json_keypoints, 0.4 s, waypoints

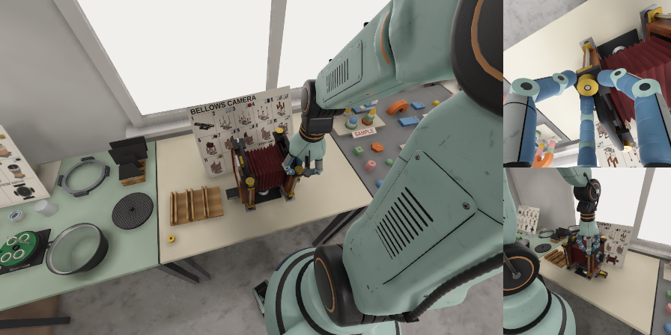R 276 -109 257, 0 0 -100, 92 38 0, 30, tips 0 -23 147, 20 11 147, -20 12 147. Base. Camera 33 177 771, 50 -26 -83, -46 -89 0
{"arm": {"points": [275.7, -108.5, 376.5, 252.8, -118.5, 256.5, 298.7, -99.4, 256.5], "thumb": [0.0, -22.9, 146.9], "index": [19.8, 11.4, 147.0], "middle": [-19.6, 11.5, 146.7]}, "base": [0.0, 0.0, 0.000]}

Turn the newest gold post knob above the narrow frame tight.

{"arm": {"points": [275.6, -108.5, 376.4, 263.2, -114.2, 256.4, 288.2, -103.5, 256.4], "thumb": [0.0, -15.4, 146.9], "index": [13.4, 7.6, 147.0], "middle": [-14.2, 8.0, 146.8]}, "base": [0.2, 0.0, 0.000]}
